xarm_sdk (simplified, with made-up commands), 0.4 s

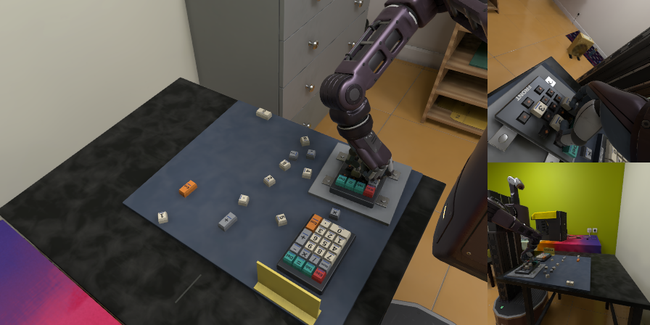R 272 -206 61, 15 1 -99, -99 -2 -15, 17, tips 14 19 91, 14 59 91, 6 37 62, -8 34 55, -18 33 50. Base. Camera 152 353 665, 43 -54 -72, -82 -56 -6
arm.set_servo_cartesian([271.8, -205.8, 61.1, -171.5, 0.4, -88.9])
arm.set_gripper_position(175)
arm.move_thumb(14.2, 19.0, 91.0)
arm.move_index(14.2, 59.3, 91.4)
arm.move_middle(5.5, 37.0, 61.9)
arm.move_ring(-7.9, 34.0, 55.3)
arm.move_little(-18.2, 33.0, 49.6)
base.move(0.0, 0.0, 0.0)

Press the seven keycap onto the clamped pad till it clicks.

arm.set_servo_cartesian([270.3, -205.5, 42.0, -171.5, 0.4, -88.9])
arm.move_thumb(14.4, 18.3, 90.5)
arm.move_index(14.1, 59.7, 91.8)
arm.move_middle(5.5, 37.0, 62.0)
arm.move_ring(-7.9, 34.0, 54.8)
arm.move_little(-17.2, 33.1, 50.1)
